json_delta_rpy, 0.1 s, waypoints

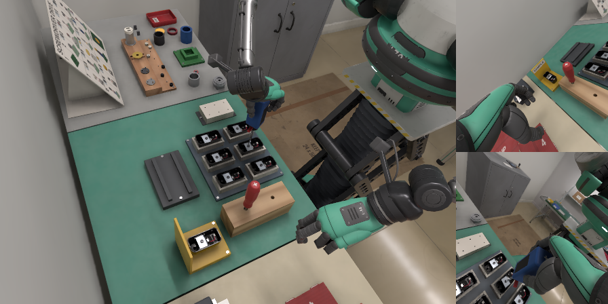R 377 -127 995, -9 -8 -99, -91 -39 11, 36, tips 12 21 124, 22 71 125, 4 73 125, -14 66 122, -27 67 109. L 444 238 1011, -1 -3 -100, -97 26 0, 54, tips 15 -12 124, 23 -81 125, 6 -81 126, -10 -40 66, -21 -40 59. Base. Camera 775 337 1584, -35 -49 -80, -89 45 11

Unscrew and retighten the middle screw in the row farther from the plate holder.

{"right": {"position": {"x": 0.0, "y": 1.4, "z": 6.5}, "rotation": {"roll": 0.0, "pitch": -0.4, "yaw": -3.0}, "grip": 0.21, "thumb": {"thumb_x": 4.4, "thumb_y": 42.0, "thumb_z": -17.0}, "index": {"index_x": -2.0, "index_y": -23.5, "index_z": -7.6}, "middle": {"middle_x": 0.3, "middle_y": -14.2, "middle_z": -4.3}, "ring": {"ring_x": 0.9, "ring_y": -3.6, "ring_z": -0.9}, "little": {"little_x": 0.1, "little_y": -0.1, "little_z": 0.0}}, "left": {"position": {"x": 0.0, "y": 0.3, "z": 0.0}, "thumb": {"thumb_x": 0.1, "thumb_y": 0.6, "thumb_z": 0.0}, "index": {"index_x": 0.0, "index_y": -0.2, "index_z": 0.0}, "little": {"little_x": 0.2, "little_y": 0.0, "little_z": 0.1}}, "base": {"forward": -0.2, "left": 0.1, "turn_left": 0.0}}
